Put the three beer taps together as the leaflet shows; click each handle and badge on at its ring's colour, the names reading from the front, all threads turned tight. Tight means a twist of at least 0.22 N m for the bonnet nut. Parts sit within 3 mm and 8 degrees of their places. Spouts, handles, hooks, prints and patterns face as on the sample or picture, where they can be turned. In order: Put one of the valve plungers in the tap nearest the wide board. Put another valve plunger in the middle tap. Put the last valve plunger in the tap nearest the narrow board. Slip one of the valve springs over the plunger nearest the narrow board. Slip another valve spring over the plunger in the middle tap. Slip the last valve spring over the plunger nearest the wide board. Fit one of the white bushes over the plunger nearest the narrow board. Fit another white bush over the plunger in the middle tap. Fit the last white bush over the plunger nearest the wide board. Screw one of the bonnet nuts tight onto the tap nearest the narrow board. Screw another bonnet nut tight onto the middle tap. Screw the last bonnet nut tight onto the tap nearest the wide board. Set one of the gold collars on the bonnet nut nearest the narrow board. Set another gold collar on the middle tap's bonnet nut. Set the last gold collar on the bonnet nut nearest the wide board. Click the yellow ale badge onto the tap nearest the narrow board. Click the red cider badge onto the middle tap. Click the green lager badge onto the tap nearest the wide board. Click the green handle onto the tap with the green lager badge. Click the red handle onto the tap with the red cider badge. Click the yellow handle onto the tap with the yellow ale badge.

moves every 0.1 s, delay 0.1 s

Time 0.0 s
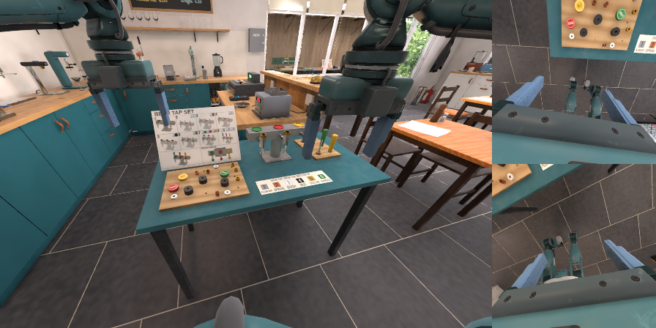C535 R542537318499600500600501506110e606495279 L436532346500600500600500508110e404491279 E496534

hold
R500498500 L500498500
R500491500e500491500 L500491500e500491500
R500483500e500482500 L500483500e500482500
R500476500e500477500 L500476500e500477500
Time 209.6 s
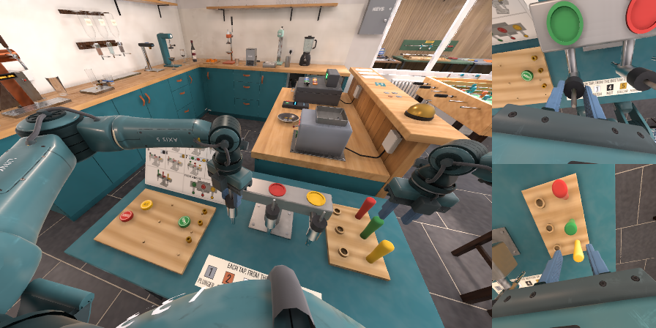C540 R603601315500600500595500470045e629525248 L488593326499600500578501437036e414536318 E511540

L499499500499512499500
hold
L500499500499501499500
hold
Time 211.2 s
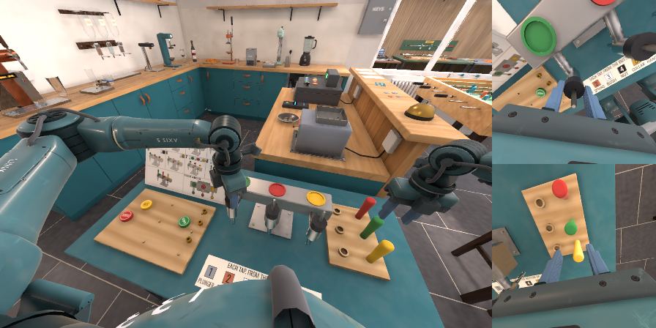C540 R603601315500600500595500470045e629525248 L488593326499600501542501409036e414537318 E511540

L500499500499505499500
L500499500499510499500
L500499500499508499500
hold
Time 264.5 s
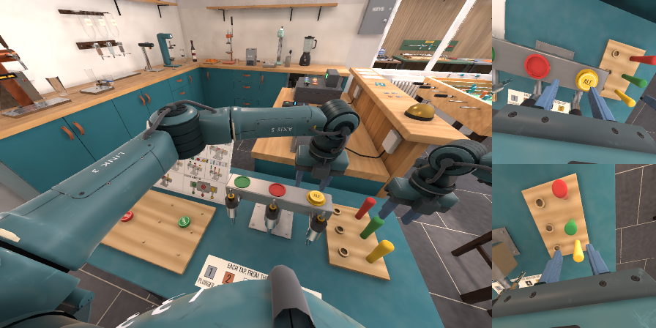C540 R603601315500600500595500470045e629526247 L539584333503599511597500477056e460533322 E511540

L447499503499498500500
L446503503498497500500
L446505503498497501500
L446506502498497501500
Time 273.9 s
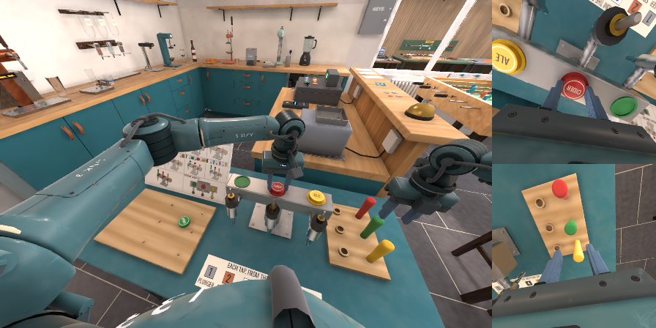C540 R603601315500600500595500470045e629526248 L524596341500600500400500507042e451542324 E511540

L500516500
L499520500
L499521500
hold
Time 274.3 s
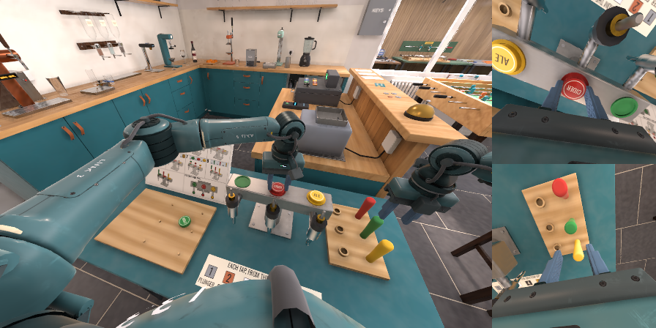C540 R603601315500600500595500470045e630526248 L525597342501600501400500508042e452542324 E511540

hold
L499516500
L499510500
L499504500
L499499500
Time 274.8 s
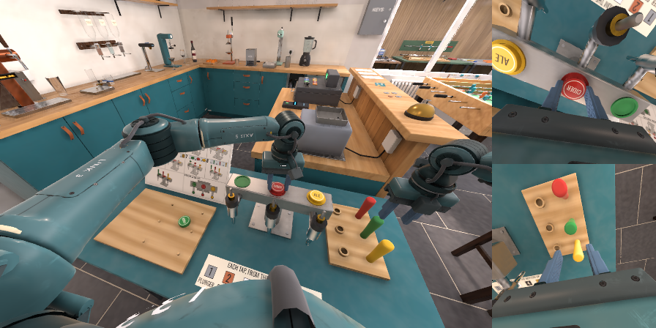C540 R603601315500600500595500470045e629526248 L524596342500600501400500508042e451542324 E511540

L500498500
hold
hold
hold
L499498500499499501514
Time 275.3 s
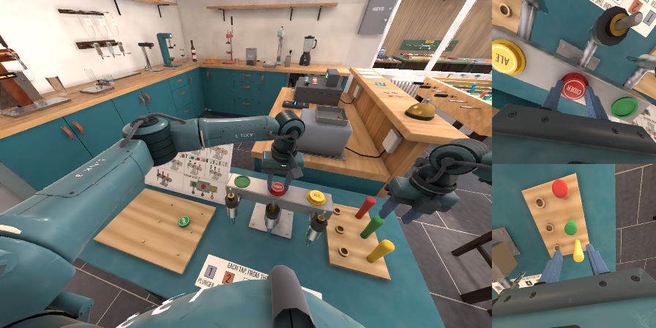C540 R603600315500600500595500470045e629525247 L524596341500600500400500508042e451542324 E511540

hold
hold
L500501500500500500500
L500500500
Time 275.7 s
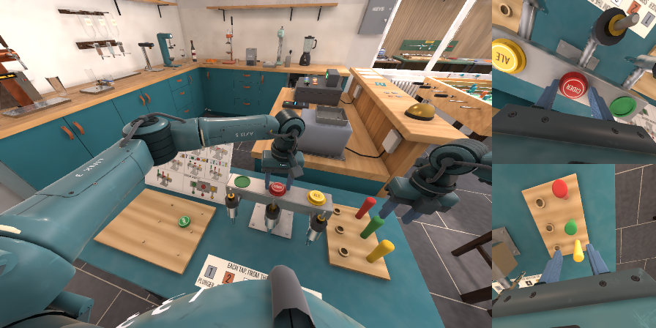C540 R603601315500600500595500470045e629526247 L524596341500600500400500507056e451542324 E511540

L499493500
L496486500
L483487499
L468492498
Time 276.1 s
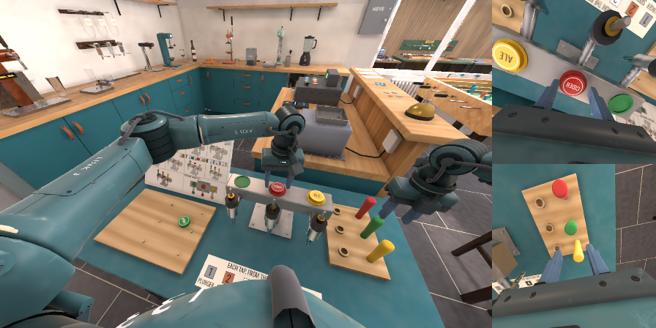C540 R603601315500600500595500470045e629526247 L523592341500600500400500507056e448540324 E511540

L454498498
L446502497
L443505496
L444506496e446499487
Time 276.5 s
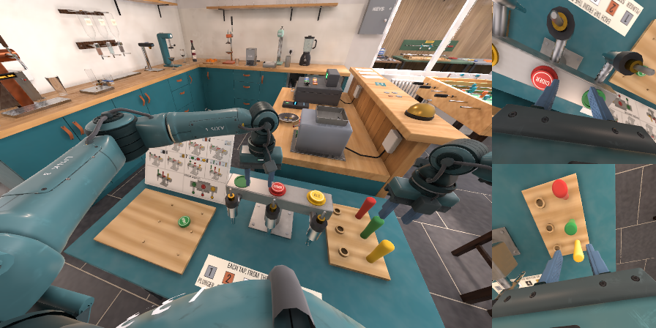C540 R603601315500600500595500470045e629526247 L503591340500600500400500507056e427540322 E511540

L444508496
L444508497
L444510497
L445512497
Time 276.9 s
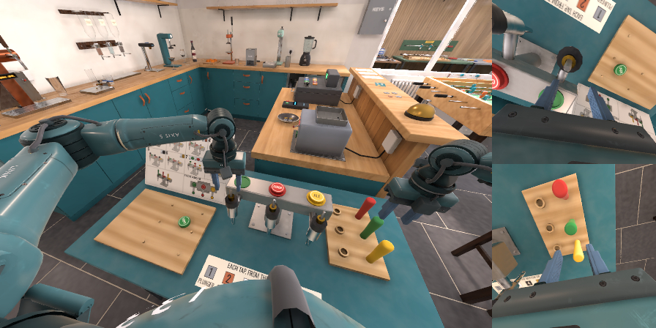C540 R603601315500600500595500470045e629526247 L479595339500600500400500507056e405541313 E511540

L446516496
L447520496
L450526497
L455532498
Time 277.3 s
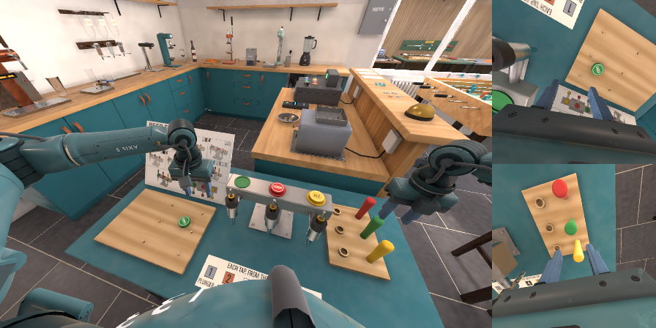C540 R603601315500600500595500470045e629526247 L458601337500600500400500507056e391542304 E511540

L464540498
L472545498
L483542499e496506494
L493533500e501506500
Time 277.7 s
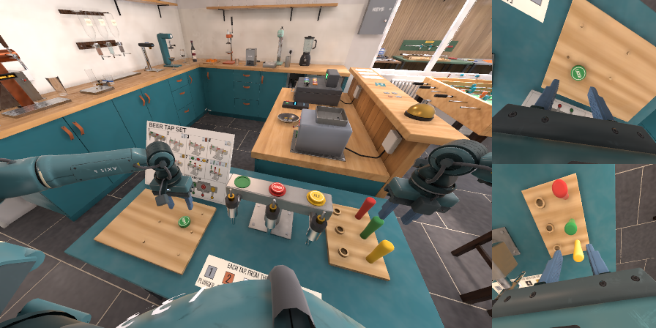C540 R603601315500600500595500470045e629526247 L441620336500600499400500507056e383547293 E511540

L499518500
hold
L500500500
hold
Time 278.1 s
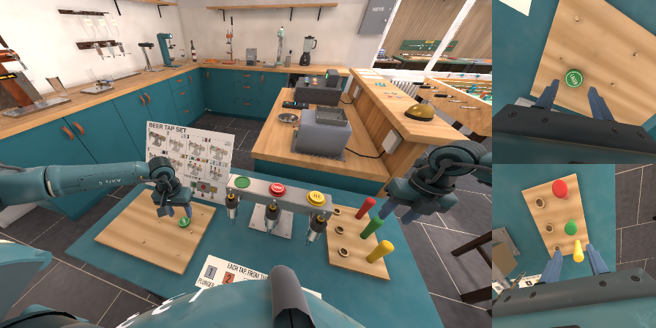C540 R603601315500600500595500470045e629526247 L440627336500600500400500507056e383548294 E511540

L500501500
L500508500
L500515500
L499520500
L500521500
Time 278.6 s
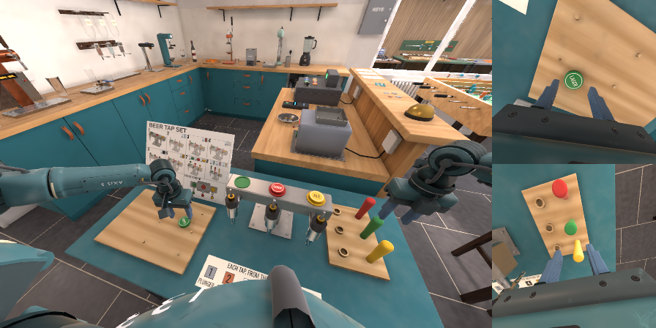C540 R603601315500600500595500470045e629526247 L440631336500600500400500507056e384550294 E511540

L500518500
L500513500
L500507500
hold
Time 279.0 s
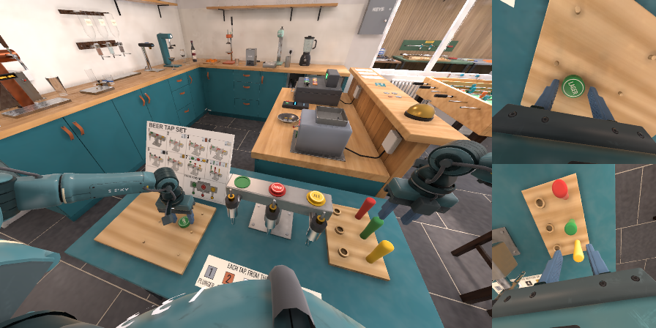C540 R603601315500600500595500470045e629526247 L440638336500600500400500507056e385553295 E511540

hold
L500500500500500500460
L500500500500500500460
L500500500500500500460
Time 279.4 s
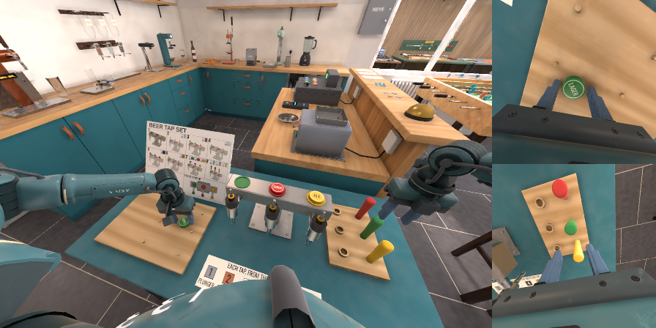C540 R603601315500600500595500470045e629526247 L440638336500600500400500507043e385553295 E511540

L500500500500500500460
L500500500500500500490
L500500500500500500490
L500500500500500500490
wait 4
L500489500500502500500
L501477500500506500500
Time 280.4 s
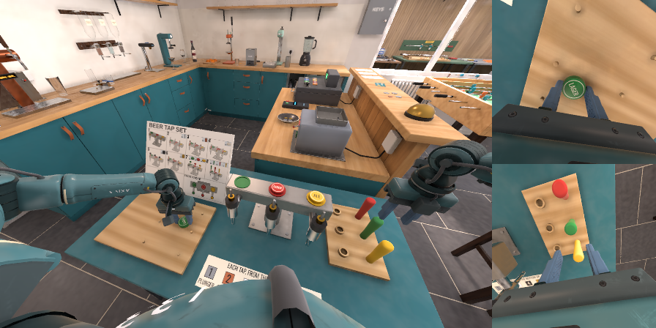C540 R603601315500600500595500470045e629526247 L440638336500600500400500507041e385552295 E511540

L504464502500517500500
L508456503500527500500
L515453504500535500500
L521456505500540500500e506485511
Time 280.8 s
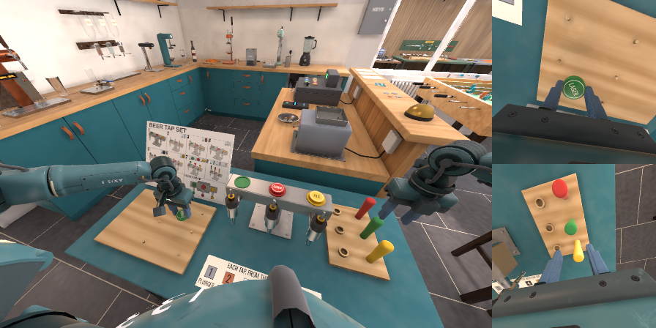C540 R603601315500600500595500470045e629526247 L442622337500600500407500536041e384547295 E511540

L526462506500543500500e514486518
L528467507500543500500
L530472508499543499500
L531475508499543499500
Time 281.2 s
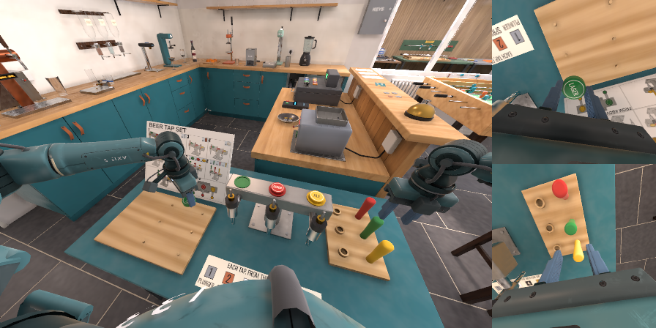C540 R603601315500600500595500470045e629526247 L453606340500600500446500584041e391542303 E511540

L533479509500542500500
L535480509501543500500
L538482509500543499500
L539483510500543499500
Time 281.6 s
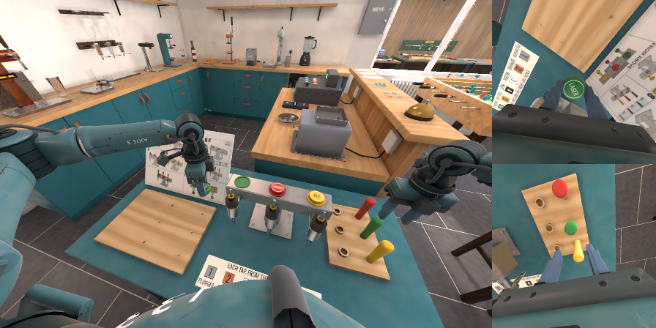C540 R603601315500600500595500470045e629526247 L468596343500600500507500600041e402540312 E511540

L542484510500542500500e537490521
L544484511501541500500
L542491510501535499500
L537498509500527499500
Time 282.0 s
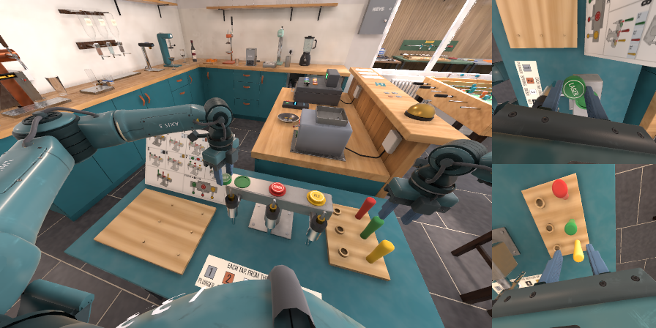C540 R603601315500600500595500470045e629526247 L486589348499600500562500578041e419536320 E511540

L525507506500518500500
L513513503501511500500
L504511501
L500504501500501499500
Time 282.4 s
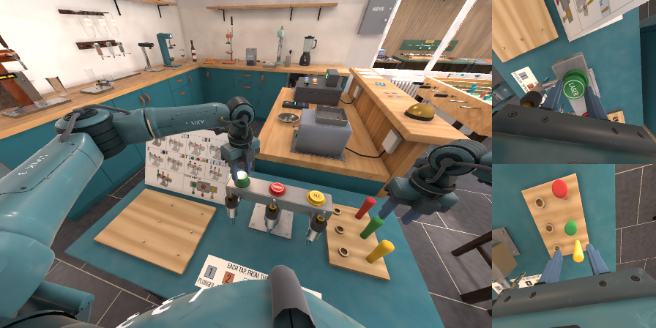C540 R603601315500600500595500470045e629526247 L496593350500600500579500561041e426538322 E511540

hold
L500500500500500500500
hold
L500502500
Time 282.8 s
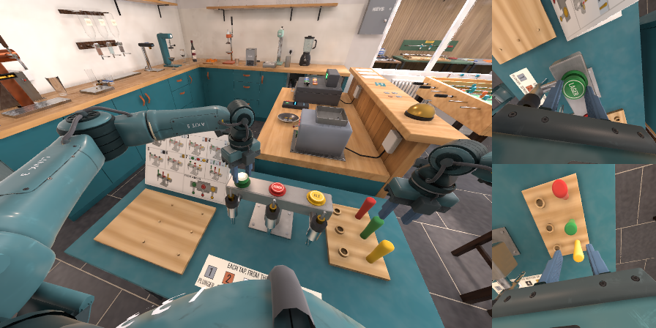C540 R603601315500600500595500470045e629526247 L496593350500600500580500561041e426538322 E511540

L500505501
L500509501
L500511500
L500512500
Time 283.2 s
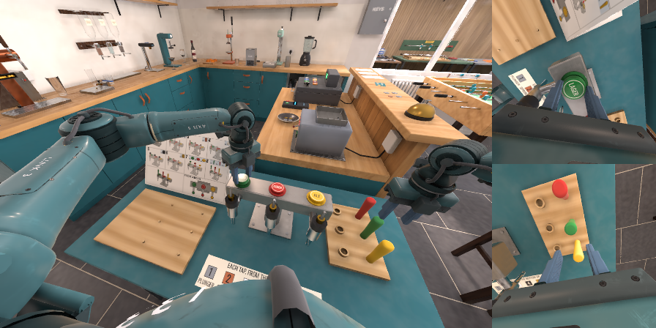C540 R603601315500600500595500470045e629526247 L496596350500600500580500561041e426539322 E511540

L500513500
L500518500
L500522500
L500522500
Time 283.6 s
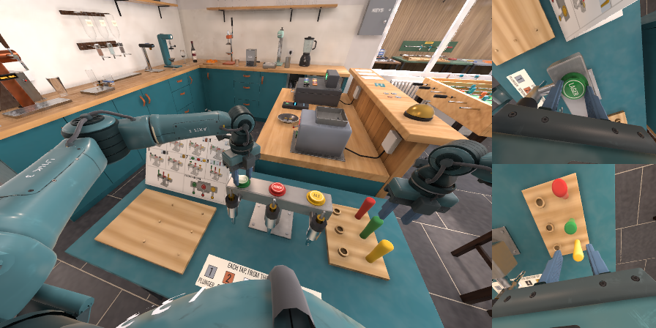C540 R603601315500600500595500470045e629526248 L496597351500600501579499561041e426540323 E511540

hold
hold
L500515500
L500509500
L500504500
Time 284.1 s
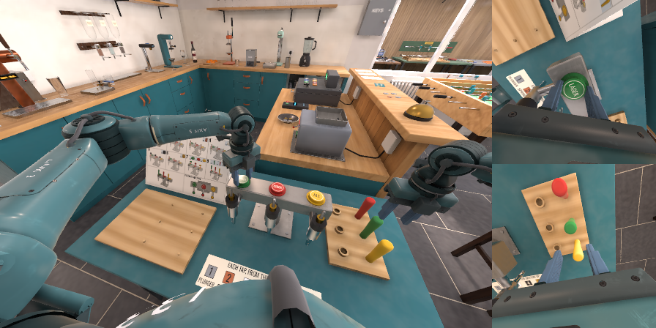C540 R603601315500600500595500470045e629526248 L496597351500600501579499561042e426540323 E511540

L500499500
L500498500
hold
hold
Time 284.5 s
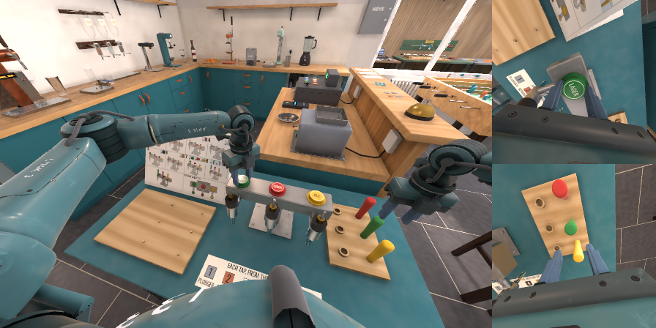C540 R603601315500600500595500470045e629526247 L496597350500600501579499561042e426540322 E511540

R500490500 L500498500499500500512
R500480501 L500496500
R501477504 L499488501
R502483508 L496482501
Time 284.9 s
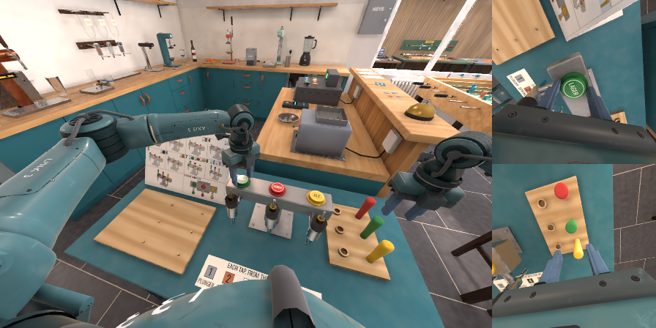C540 R603594316500600500595500470045e629524247 L496594350500600500579500561054e426539322 E511540

R503496512 L485483505
R503510514 L471489509
R502526513 L458496513
R501536510e496508514 L452502515
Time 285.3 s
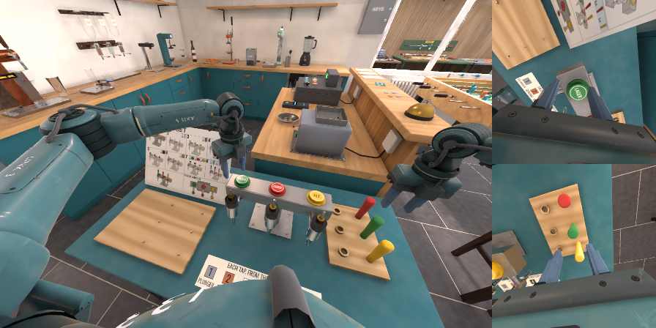C540 R604597321500600500595500470045e628525252 L484589354500600500579500561054e417537320 E511540

R501535505e497509511 L448505516
R501527502e498507507 L447506517500500501500
R501515500 L448506516
L448505516
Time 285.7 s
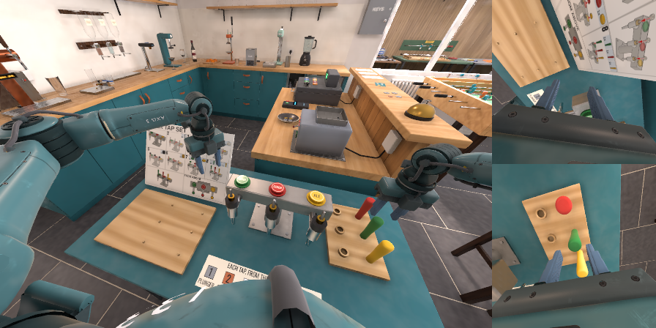C540 R605609323500600500595500470045e626528255 L462591361500600500580500561054e404538313 E511540

L448505517
L449505516
L458504513
L468503510
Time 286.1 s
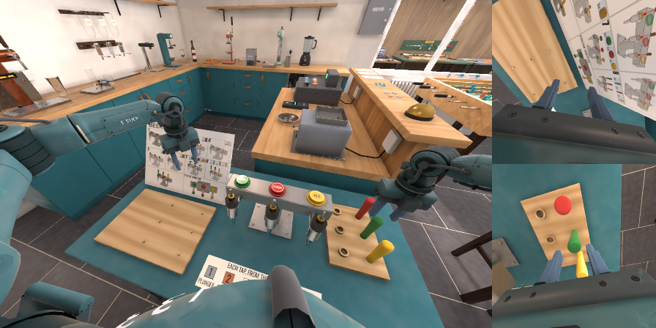C540 R605609323500600500595500470045e627528255 L441593367500600500579500561054e396539308 E511540

L483502506
hold
hold
hold
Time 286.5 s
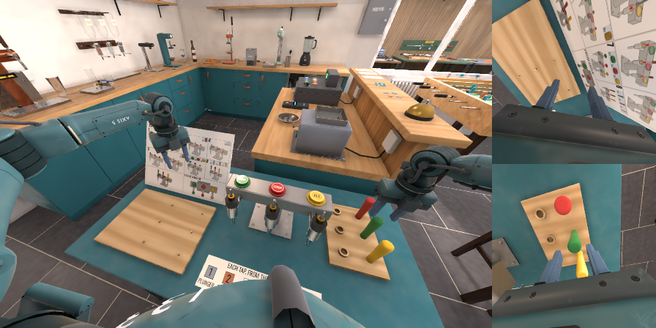C540 R605609323500600500595500470045e627528255 L436594369500600500579500561054e395539307 E511540

hold
R500510500
R501520500
R501527500
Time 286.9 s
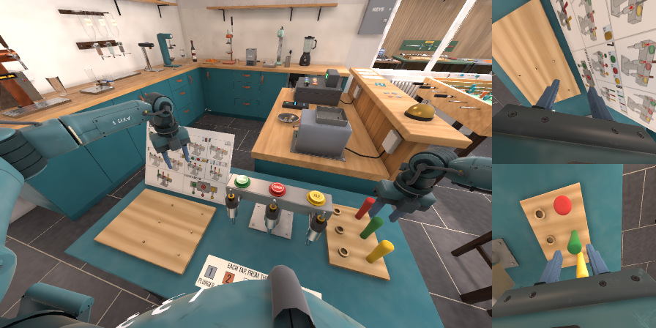C540 R605613322500600500595500470045e626529256 L437594369500600500579500561054e395539307 E511540

R500528500
R500524500
R500517500
R500509500
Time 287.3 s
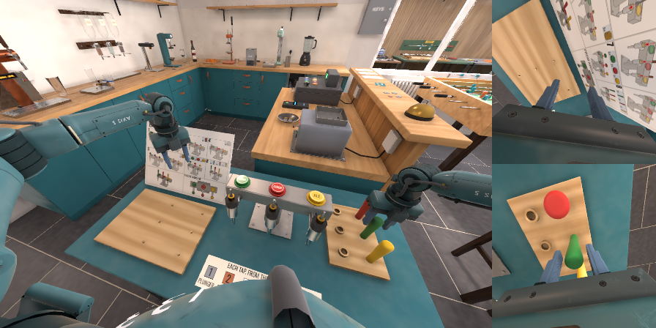C540 R605623322500600500595500470045e625533259 L437594369500600500579500561054e395539307 E511540

hold
hold
R500499500500500500460
R500500500500500500460
R500500500500500500460
